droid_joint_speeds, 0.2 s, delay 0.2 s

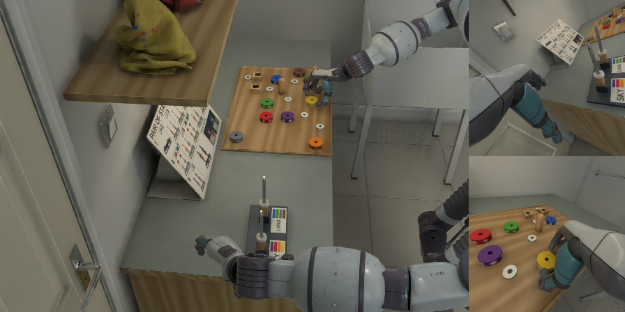R joints 5 65 -20 122 7 -66 113, 543 -437 25, 33 19 -93, 59 -80 4, 34, tips 23 20 139, 23 96 140, 9 55 93. L joints 65 65 -55 75 118 -48 -61, 766 486 149, 18 -18 -97, -67 70 -25, 119, tips 22 14 152, 30 -130 154, 6 -130 154. Torso joints 525. Base. Camera 598 1230 1225, 12 -73 -67, -99 -13 -4

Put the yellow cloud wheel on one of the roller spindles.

[0.00, 0.00, 0.00, 0.00, 0.00, 0.00, 0.00, 0.71, 0.000, 0.000, 0.000, 0.000, 0.000, 0.000, 0.000, 0.000, 0.000, 0.00, 0.00, 0.00, 0.00, 0.00, 0.00, 0.00, 0.00, 0.000, 0.000, 0.000, 0.000, 0.000, 0.000, 0.000, 0.000, 0.000, 0.000, 0.000, 0.000, 0.00]
